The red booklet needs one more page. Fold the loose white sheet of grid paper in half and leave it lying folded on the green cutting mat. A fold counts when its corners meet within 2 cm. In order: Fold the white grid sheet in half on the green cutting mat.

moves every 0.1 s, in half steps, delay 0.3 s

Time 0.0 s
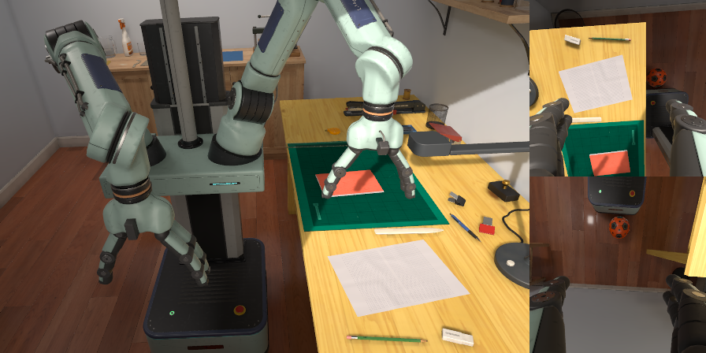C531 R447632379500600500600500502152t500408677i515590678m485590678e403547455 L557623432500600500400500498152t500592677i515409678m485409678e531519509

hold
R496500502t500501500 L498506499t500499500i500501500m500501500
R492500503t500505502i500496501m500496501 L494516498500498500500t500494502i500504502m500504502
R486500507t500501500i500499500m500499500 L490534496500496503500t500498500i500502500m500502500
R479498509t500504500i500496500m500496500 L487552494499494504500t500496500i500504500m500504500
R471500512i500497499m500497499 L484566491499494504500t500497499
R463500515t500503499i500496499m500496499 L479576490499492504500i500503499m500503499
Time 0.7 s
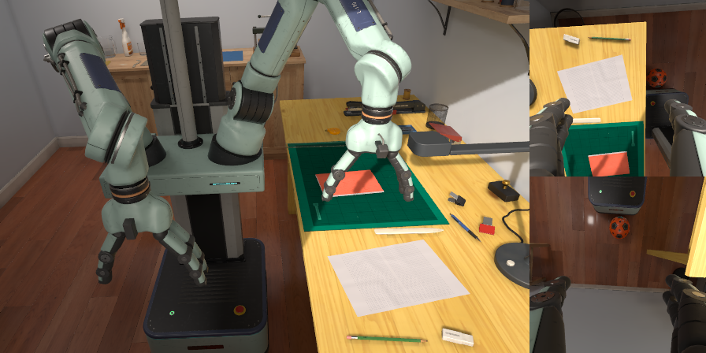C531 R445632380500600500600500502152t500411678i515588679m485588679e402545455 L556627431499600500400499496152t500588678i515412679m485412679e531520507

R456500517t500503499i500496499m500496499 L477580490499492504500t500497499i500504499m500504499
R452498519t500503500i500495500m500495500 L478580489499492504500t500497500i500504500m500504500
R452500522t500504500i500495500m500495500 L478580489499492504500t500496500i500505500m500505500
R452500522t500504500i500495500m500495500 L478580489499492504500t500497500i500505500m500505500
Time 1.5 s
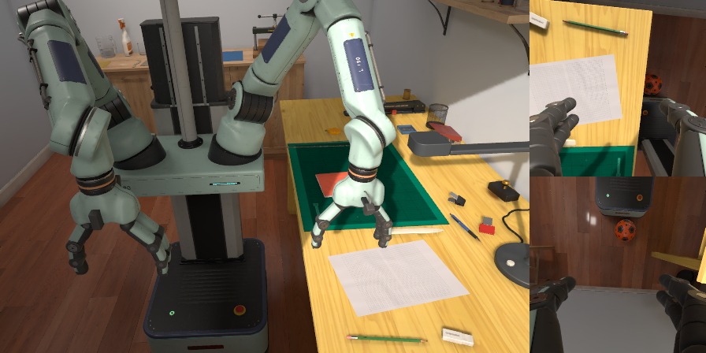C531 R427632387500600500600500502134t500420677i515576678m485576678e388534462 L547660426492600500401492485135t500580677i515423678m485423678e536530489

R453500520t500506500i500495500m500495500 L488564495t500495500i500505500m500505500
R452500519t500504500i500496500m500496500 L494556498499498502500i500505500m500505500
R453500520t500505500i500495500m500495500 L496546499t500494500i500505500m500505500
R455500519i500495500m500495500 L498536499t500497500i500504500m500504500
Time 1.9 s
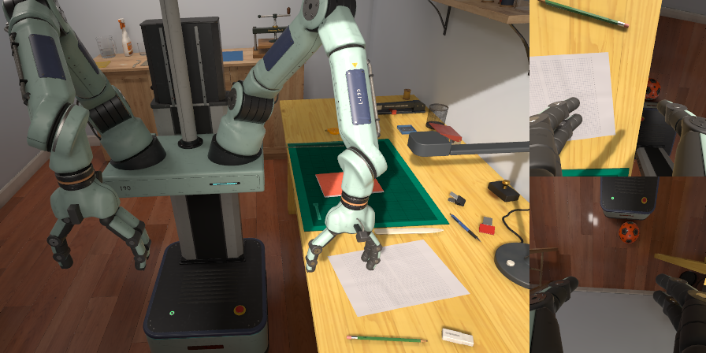C531 R417632391500600500600500502125t500424677i515571678m485571678e381530466 L544676425491600498402490480125t500576677i515429678m485429678e538537480

R461498517t500505499i500495500m500495500 L500528500t500495500i500505500m500505500
R467500514i500495500m500495500 L500520500t500497500i500504500m500504500
R475500510t500505500i500494500m500494500 L500514500t500494500i500505500m500505500
R483500507i500496500m500496500 L500508500t500497500i500504500m500504500
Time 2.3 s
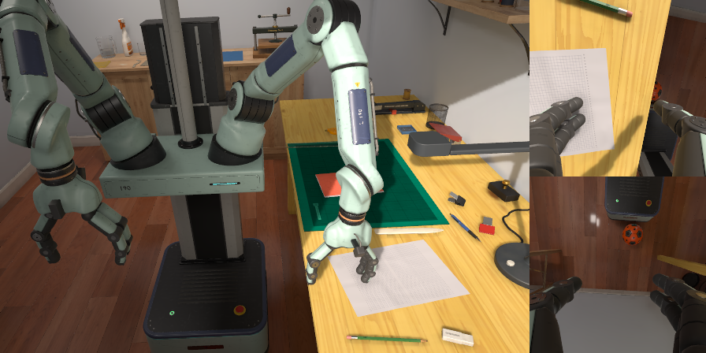C531 R406632395500600500600500502112t500431677i515565678m485565678e374527470 L543685424490599498403490480113t500570677i515435678m485435678e539542475

R492500503t500503500 Lt500497500
R497500500t500503500 L497506500500500503500t500497499
Rt500504500 Lt500496499
Ri500496500m500496500 Lt500497500i500505500m500505500
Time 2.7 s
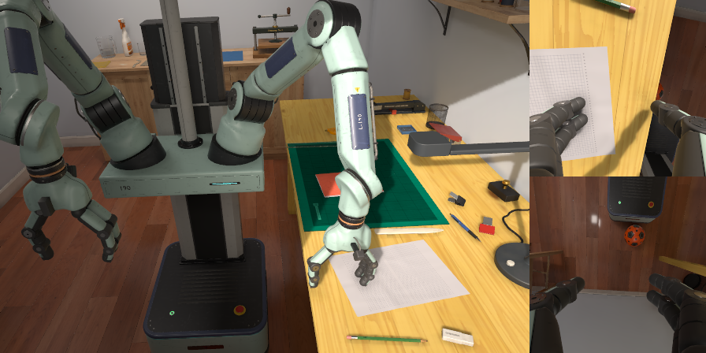C531 R403632397500600500600500502104t500434677i515561678m485561678e372526471 L544686424491600498403491480106t500566677i515437678m485437678e539543474

Rt500501500i500499500m500499500 Lt500492501i500509501m500509501
Rt500501500 L493504499t500500501i500504501m500504501
L487504499t500502500
L470506495t500503500i500501500m500501500
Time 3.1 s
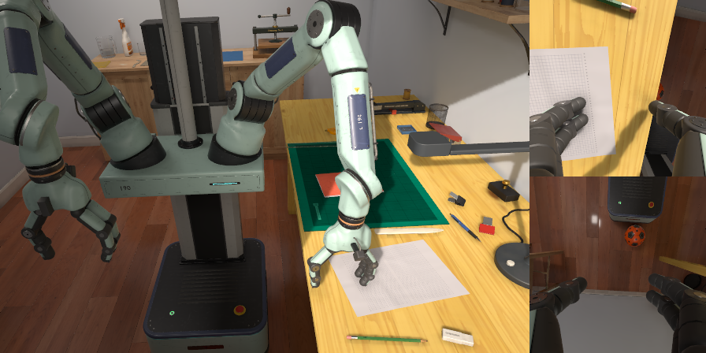C531 R403632397500600500600500502099t500438677i515559678m485559678e372526471 L544686424491600498403491479099t500561677i515440678m485440678e539543474

L450506491e491502489
L435508489e483502486
L431506488i500503500m500503500e476500482
L428506488t500499500e472500481
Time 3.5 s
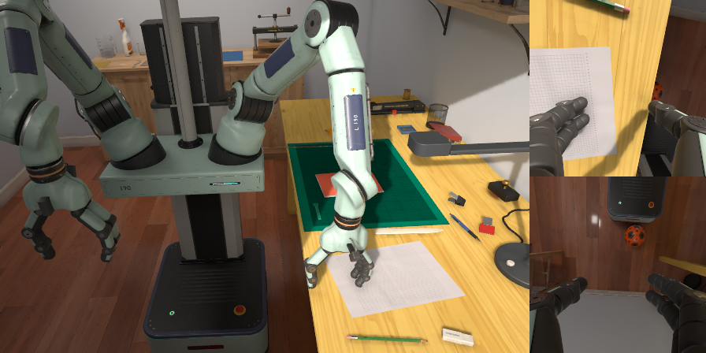C531 R403632397500600500600500502099t500438677i515559678m485559678e372526471 L538686423491600498403491479099t500562677i515441678m485441678e537543473

L427506487e472502481
L434506488
L444506491
L460506494501500498500
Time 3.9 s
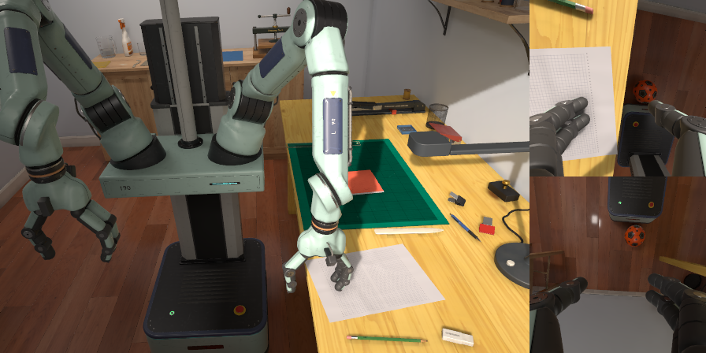C531 R403632397500600500600500502099t500438677i515559678m485559678e372526471 L523686420491600498403491479098t500562677i515441677m485441677e529542469

L479506500502500491500
L490506499504500480500e440496477
L493504499507500471500t500499500e419498472
L491504498507500464500t500497499i500504500m500504500e400502466
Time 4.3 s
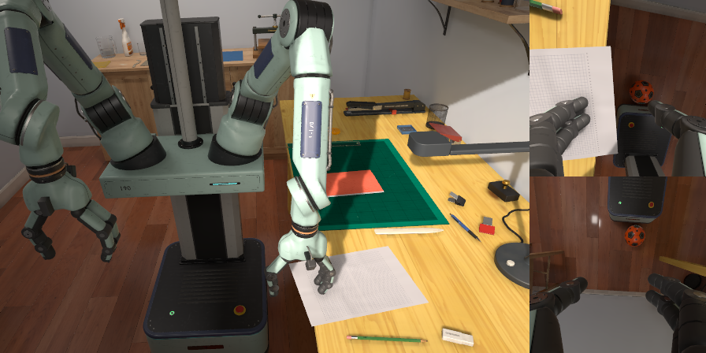C531 R403632397500600500600500502099t500438677i515559678m485559678e372526471 L516687419495600499402495479097t500562677i515442678m485442678e521541465

L490508499507500461500t500493499i500507500m500507500e381512463
L489512498509500460500t500491500i500510500m500510500e368522462
L489512498507500458500t500489500i500511500m500511500
L490510496507502458500t500489500i500511500m500512500
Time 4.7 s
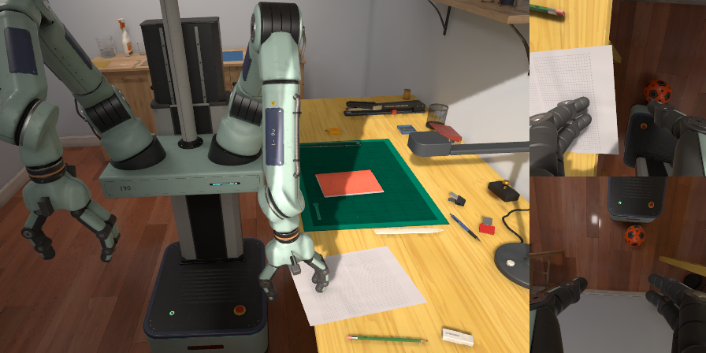C531 R403632396500600500600500502099t500438677i515559678m485559678e372526471 L515688419518598504404519479090t500558676i515446678m485446678e501542458

L491508498507502458500t500489500i500512500m500512500
L491508498509500460500t500489500i500512500m500512500
L491508498509500460500t500489500i500511500m500511500
L493510499507500458500t500489500i500505500m500505500
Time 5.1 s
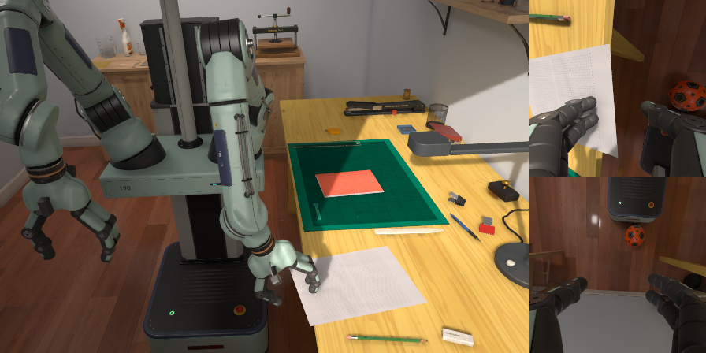C531 R403632397500600500600500502099t500438677i515559678m485559678e372526471 L514690419546588510413547482064t500545676i515459678m485459678e474550452

L494510500506500460500t500490500i500505500m500505500
L496508499507502461500t500495500i500505500m500504500
L496506499509502460500t500495500m500504500
L494506500507500464500t500495500i500505500m500504500e439584500
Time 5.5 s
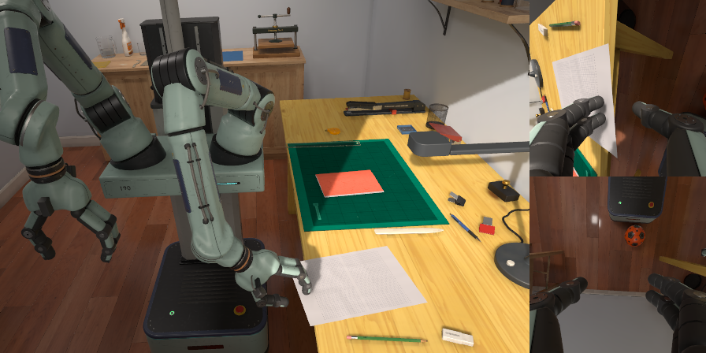C531 R403632397500600500600500502099t500438677i515559678m485559678e372526471 L514692418569571515431571485041t500532676i515469678m485469678e452565449

L497506500506500468500i500504500m500504500
L500504500506500478500t500495500i500504500m500504500
L502502501502500489500t500495500i500504500m500505500
L504498501i500504500m500504500
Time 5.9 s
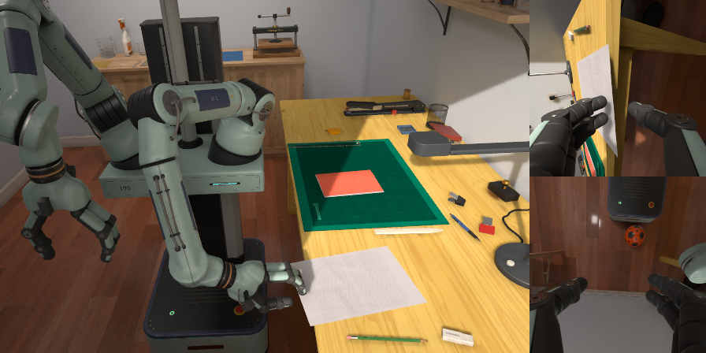C531 R403632397500600500600500502099t500438677i515559678m485559678e372526471 L513693418586548518453588490029t500526676i515475678m485474678e439582449

L504496501t500495500i500505500m500505500
L503494500t500496500i500504500m500504500
L502494501t500496500i500504500m500504500
L503494503t500496500i500504500m500504500
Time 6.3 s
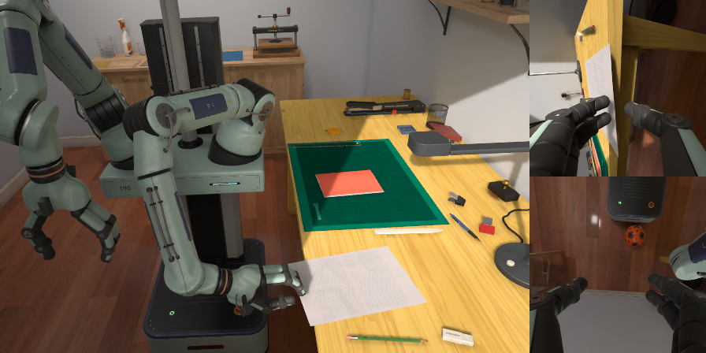C531 R403632397500600500600500502099t500438677i515559678m485559678e372526471 L514692419587545519456589490020t500521676i515479678m485479678e437585450

L504494501t500496500i500504500m500504500
Lt500496500i500505500m500504500
Lt500496500i500505500m500504500
Lt500496500i500505500m500504500
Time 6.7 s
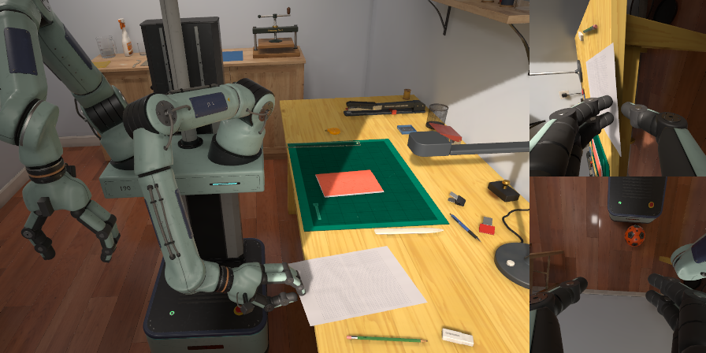C531 R403632397500600500600500502099t500438677i515559678m485559678e372526471 L514691419587545519456589490009t500515676i515484678m485484678e437584450

L500498500t500496500i500505500m500505500
Lt500496500i500505500m500505500
Lt500496500i500505500m500505500
Lt500496500i500505500m500505500
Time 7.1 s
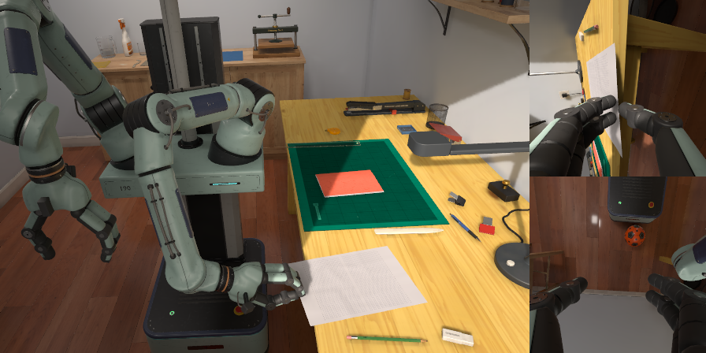C531 R403632396500600500600500502099t500438677i515559678m485559678e372526471 L514691419587545519456589490000t500511676i515489678m485488678e437584450

Lt500495500i500505500m500505500
Lm500505500
Lt500498499i500502499m500501499
Lt500498499i500503499m500502499
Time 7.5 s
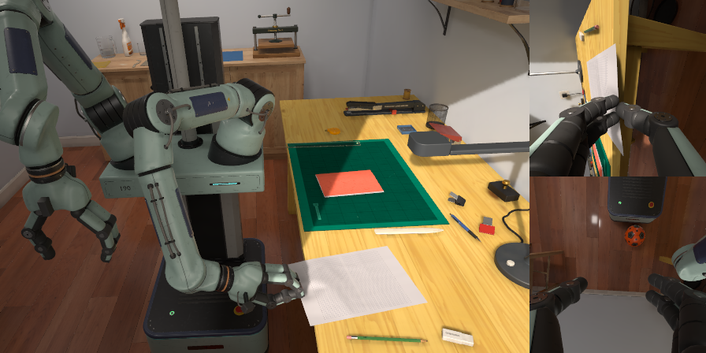C531 R403632397500600500600500502099t500438677i515559678m485559678e372526471 L514691419587545519456589490000t500507677i515494679m485493678e437584450

Lt500497499
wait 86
Rt500502500i500498500m500498500 L503488500500500506500
Ri500497500m500497500 L507472501498500511500
Rt500510500i500491500m500491500 L513448501494500522500e527414515
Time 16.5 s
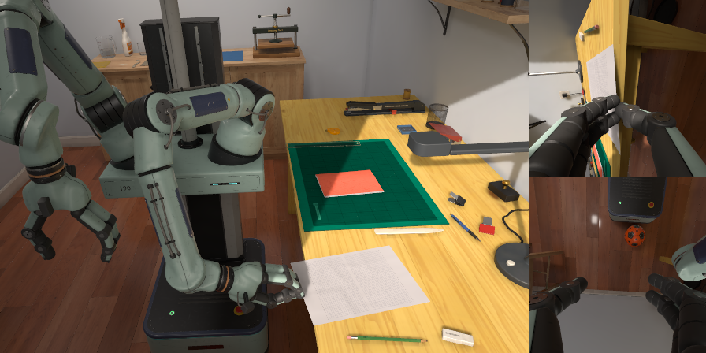C531 R403632397500600500600500502099t500438677i515559678m485559678e372526471 L514691419587545519456589490000t500507677i515495679m485494678e437584450

Rt500502500i500497500m500497500 L517430502494500532500e532388530
Rt500503500i500496500m500496500 L520418501493500536500e542376540
Rt500501500i500497500m500497500 L521416503494500537500e557376544
Ri500496500m500496500 L523414501493498539500e569382549
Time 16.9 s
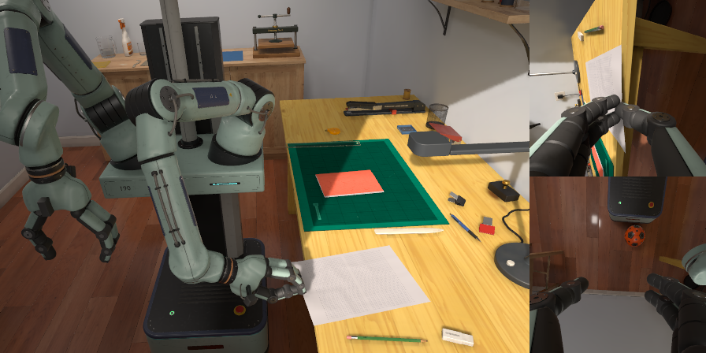C531 R403632396500600500600500502088t500444677i515554678m485554678e372526471 L516683419581556517446583488000t500507677i515495679m485494678e442567453

Rt500504500i500495500m500495500 L523412504491498537500t500501499i500499499m500500499e576390556
Rt500505500i500495500m500495500 L522408508492494533500e572400560
Rt500505500i500495500m500495500 L524404515492490530500e563414565
Rt500505500i500495500m500495500 L524402521492488527500e550426567
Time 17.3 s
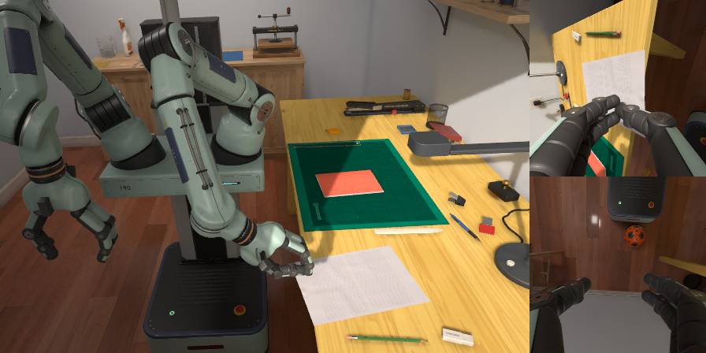C531 R403632396500600500600500502083t500445677i515551678m485551678e372526471 L520666419563577513425564484000t500507677i515495679m485494678e456542464

Rt500505500i500495500m500495500 L522402527493486526500e552434572
R507500504t500505500i500495500m500495500 L522398530493484526500e569436576
R516502509501500498500t500505500i500495500m500495500 L525396529493482526500
R531504516502500494500t500505500i500495500m500495500 L526398531492482525500
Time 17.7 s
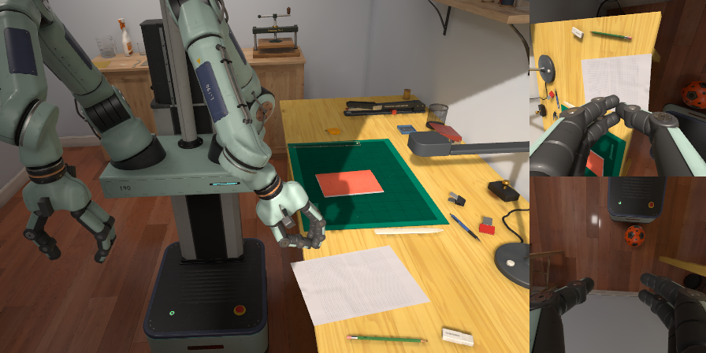C531 R403632396500600500600500502072t500451677i515545678m485545678e372526471 L525645423543590511414544475000t500508676i515494678m485493678e468524479

R541508523504500493500t500505500i500495500m500495500 L527404536493480523500
R553510528505502491500t500505500i500495500m500495500 L529422552496478517500
R560510531505502491500t500505500i500495500m500495500 L531444564498474511500
R556510527505500491500t500505500i500495500m500495500 L530468572500474506500e552484572
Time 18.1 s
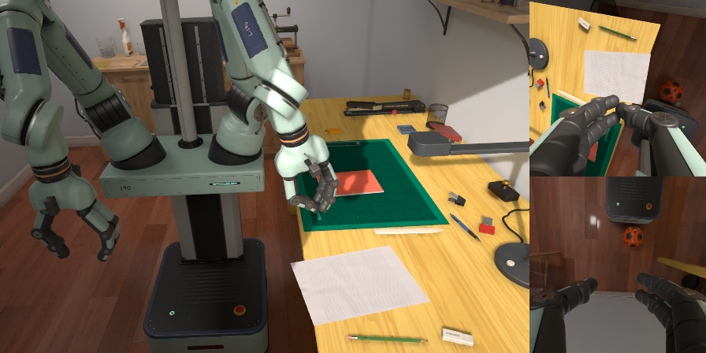C531 R409633400503600502600497502059t500458677i515539678m485539678e373526471 L529621430521597508411523460000t500508676i515494678m485493678e486513498

R547508525504500490500t500505500 L529484570503476500500e540488561
R541508523504502493500t500505499i500496499m500496499 L527494569503476497500e518492550
R540508521504502493500t500501500i500499500m500499500 L526496568503476497500e487492539
R541508520504500493500t500503500i500497500m500497500 L525494569501478498500e453494523
